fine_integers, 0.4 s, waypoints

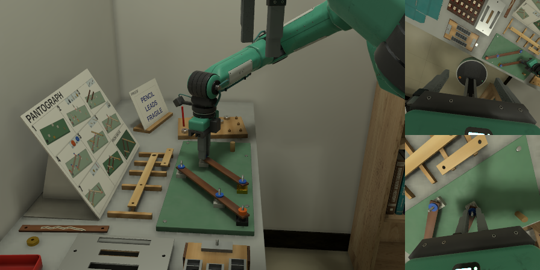R 489 -353 834, 0 0 -100, -61 -79 0, 18. L 493 73 1237, 0 0 -100, 0 -100 0, 110. Base. Camera 723 698 1361, -20 -90 -40, -98 21 0
48913,-35268,83398,29721,-10071,55,1770,49308,7311,123705,-31392,-2,37,11000,0,0,0

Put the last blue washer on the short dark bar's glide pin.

48907,-35277,83390,29694,-9920,82,3070,49309,7359,123703,-31402,-2,21,11000,-30,-23,-1
